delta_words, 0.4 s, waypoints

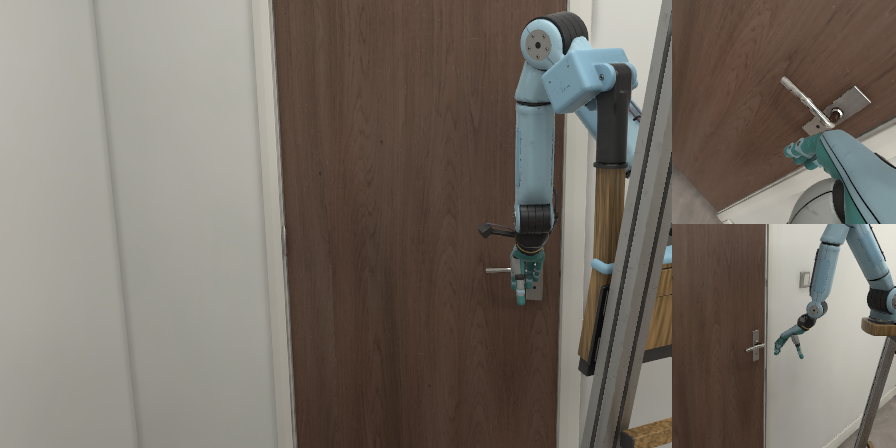R 412 564 1744, -2 100 -1, 15 1 99, 96, tips 15 -12 123, 21 106 124, 4 106 125, -13 107 122, -28 104 102. Camera 1576, -1 21 98, 100 4 0

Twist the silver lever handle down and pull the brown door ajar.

R left 12 up 25 away 16 tipaway 7 cw 3 tipright 1 close 11t500510501i500490501m500489500r500489500l500493504
